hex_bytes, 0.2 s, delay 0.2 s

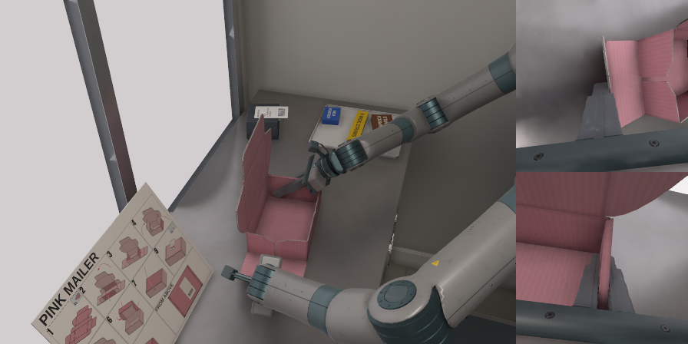R 23 1027 1228, -76 62 19, 24 0 97, 9. L -23 1016 861, -5 76 64, 19 -62 76, 0. Base. Camera 1051, -2 61 79, 100 4 0

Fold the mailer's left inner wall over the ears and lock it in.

800800800800800800FFF8328F27A07F6828800E1F800800800
